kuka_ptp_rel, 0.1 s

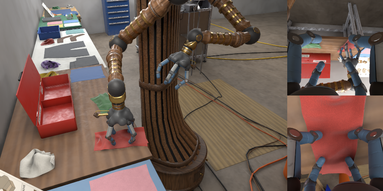R joints -1 -53 63 112 46 -84 -133, -57 -635 869, 0 0 -100, 20 98 0, 95, tips 0 -57 179, 57 0 179, 0 57 179, -57 0 178. L joints -8 52 -105 125 48 -66 -39, 58 -293 1049, -36 -45 -82, 91 1 -41, 100, tips 0 60 179, 60 0 179, 0 -59 179, -60 0 179. Torso joints 533. Base. Camera 443 -1317 1599, -41 76 -51, 89 45 -3

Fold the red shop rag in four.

R: PTP_REL {A1 0.20, A2 -0.34, A3 -0.19, A4 0.37, A5 0.21, A6 0.52, A7 -2.07}
R: GRIP(95.6)
L: PTP_REL {A1 -0.03, A2 0.08, A3 0.14, A4 0.15, A5 0.09, A6 -0.13, A7 0.09}
L: GRIP(99.7)
SET_torso({t1 -1.6})
